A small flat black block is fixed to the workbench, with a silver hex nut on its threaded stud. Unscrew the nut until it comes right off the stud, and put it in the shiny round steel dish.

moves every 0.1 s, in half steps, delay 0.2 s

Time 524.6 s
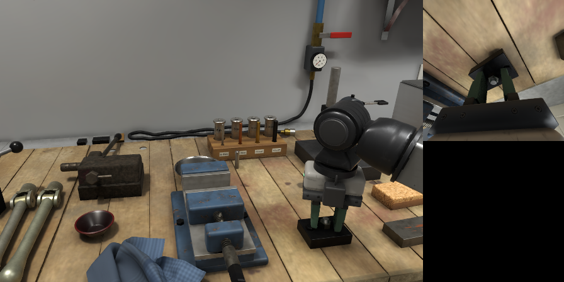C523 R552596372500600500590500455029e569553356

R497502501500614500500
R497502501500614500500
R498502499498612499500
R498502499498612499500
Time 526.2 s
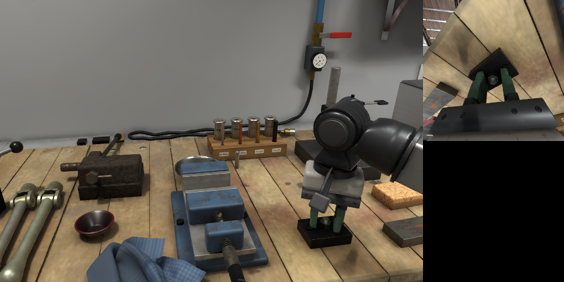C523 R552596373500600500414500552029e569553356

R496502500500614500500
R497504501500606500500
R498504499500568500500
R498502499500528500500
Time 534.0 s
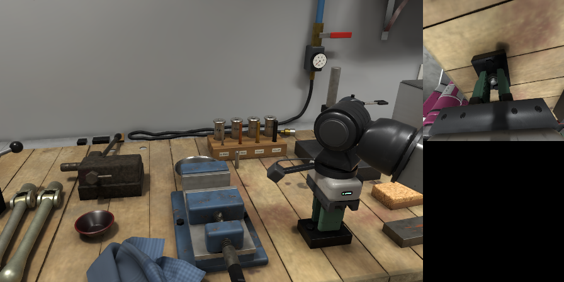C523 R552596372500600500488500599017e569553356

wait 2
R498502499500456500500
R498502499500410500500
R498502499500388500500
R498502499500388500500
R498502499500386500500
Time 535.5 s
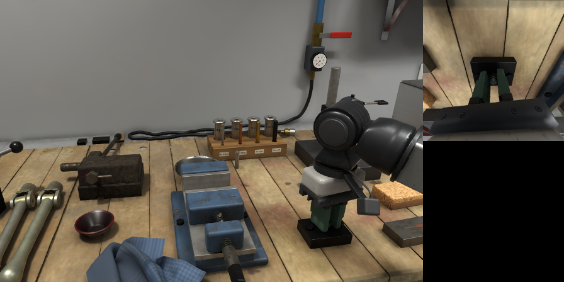C523 R552596372500600499415500447017e569553356

R498500499502386501500
R498498499502386501500
R498498499500386500500
R498498499500386500500
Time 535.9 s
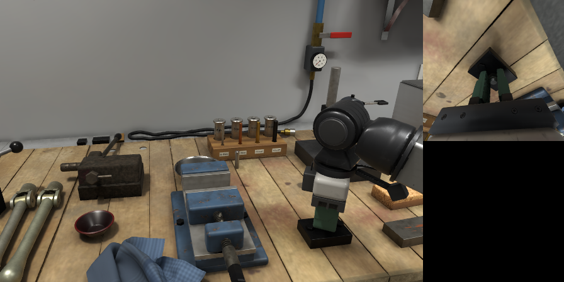C523 R552596372500600500479500402017e569553356

R498498499500386500500
R498498499500386500500
R498498499500386500500
R498498499502386501500
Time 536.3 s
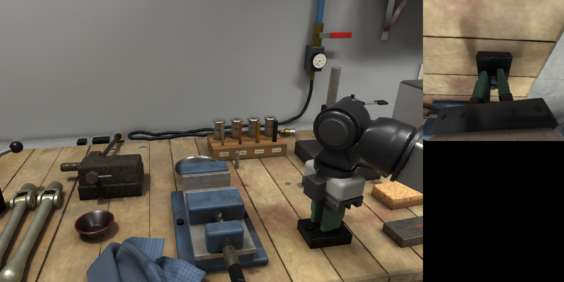C523 R552596372500600500556500417017e569553356

R498498499502388501500
R498496499500388500500
R498496499500386500500
R498496499500386500500
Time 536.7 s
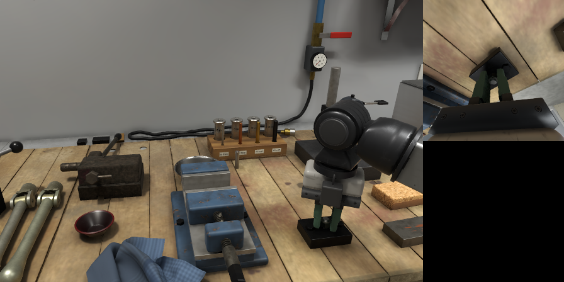C523 R552596372500600500596500473017e569553356

R498496499500394500500
R498496499500432500500
R498496499500472500500
hold
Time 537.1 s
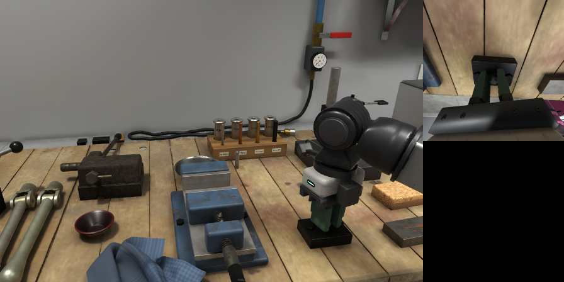C523 R552596372500600500587500549017e569553356

hold
R497500501500500500512
R497502501500508500500
R497502501500544500500
R496502498500586500500
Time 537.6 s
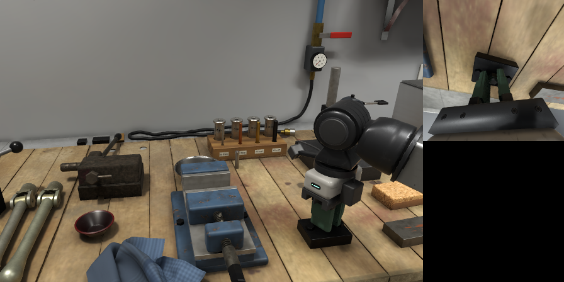C523 R552596372500600500580500560017e569553356

R496502498500608500500
R498504499500614500500
R497504501500614500500
R497502501500614500500
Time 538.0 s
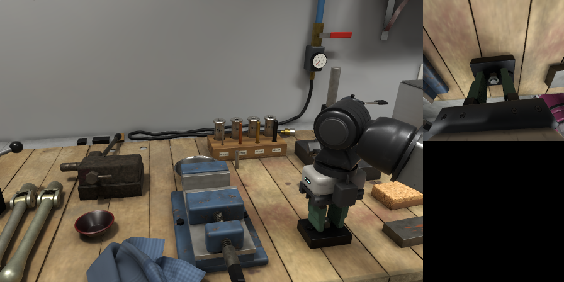C523 R552596372500600500600500504029e569553356

R496502498500614500500
R498502499498614499500
R498502499498612499500
R497502501500612500500
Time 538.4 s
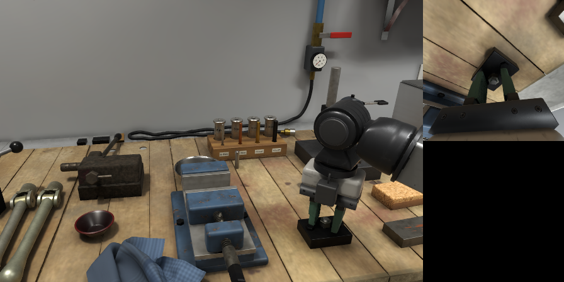C523 R552596372500600500572500431029e569553356

R496502498500614500500
R498502499500614500500
R498502499500614500500
R497502501500614500500
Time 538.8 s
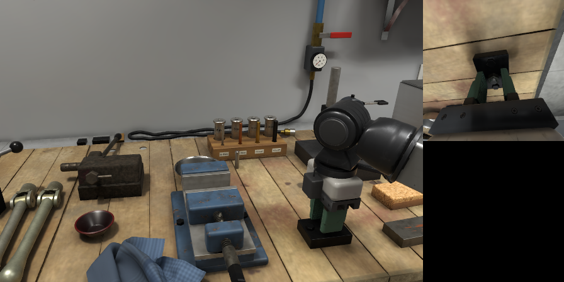C523 R552596372500600500500500400029e569553356

R496502500498614499500
R498502499498612499500
R498502499500612500500
R498502499500614500500
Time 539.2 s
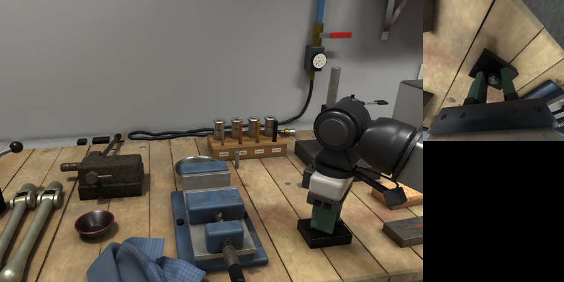C523 R552596372500600500428500431029e569553356

R496502500500614500500
R498502499500614500500
R498502499500614500500
R498502499500614500500
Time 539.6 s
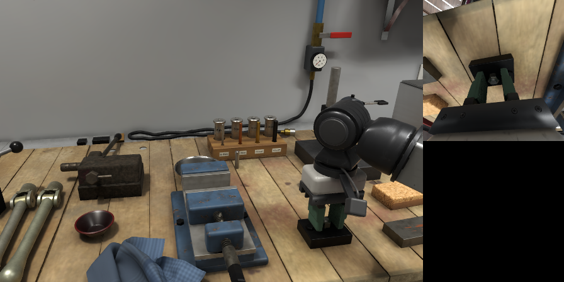C523 R552596372500600500400500504029e569553356

R497502501500614500500
R497502501500612500500
R498502499500612500500
R496502498500606500500
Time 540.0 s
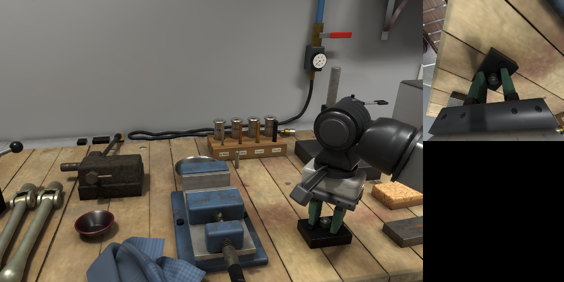C523 R552596372500600500434500575029e569553356

R496502498500570500500
R497502501500528500500
hold
R498502499500500500471
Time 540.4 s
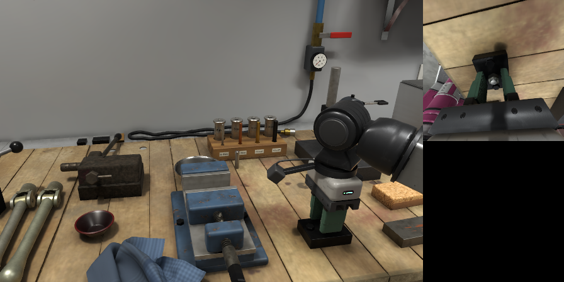C523 R552596372500600500488500599029e569553356

hold
hold
hold
hold
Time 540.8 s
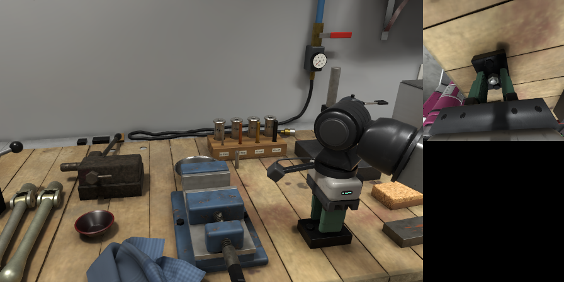C523 R552596372500600500489500599017e569553356

hold
R497502501500454500500
R498500499500410500500
R498500499500388500500
R498500499500388500500
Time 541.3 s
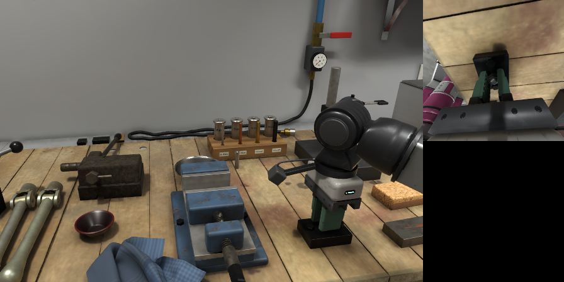C523 R552596372500600500459500591017e569553356

R498500499500386500500
R498500499501386498500
R498500499500386500500
R498500499500386500500
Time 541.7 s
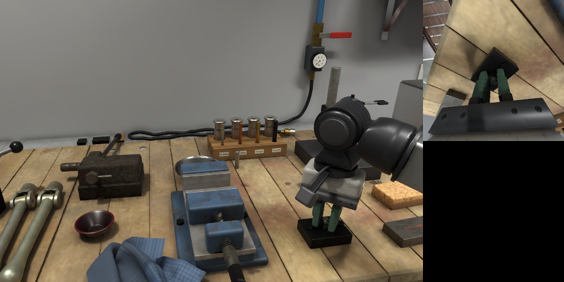C523 R552596372500600500406500534017e569553356

R498498499500386500500
R498498499500386500500
R498498499502386501500
R498498499502386501500
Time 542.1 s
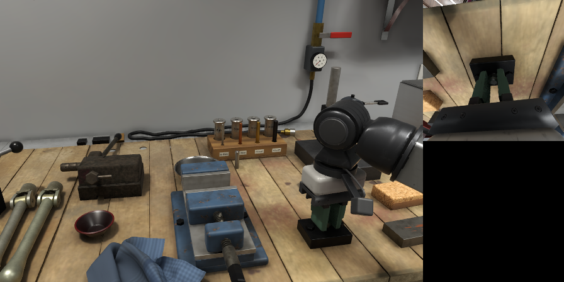C523 R552596372500600499410500456017e569553356

R498498499500386500500
R498498499500386500500
R498498499500388500500
R498498499500388500500
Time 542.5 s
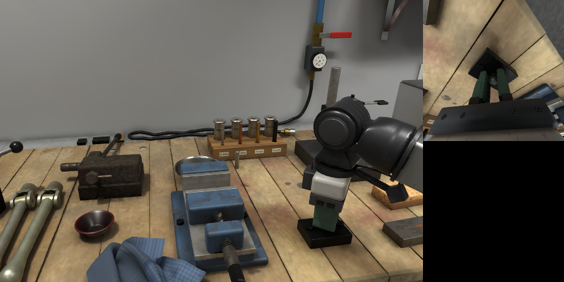C523 R552596372500600500470500405017e569553356

R498498499500386500500
R498496499502386501500
R497496501502386501500
R497496501500386500500
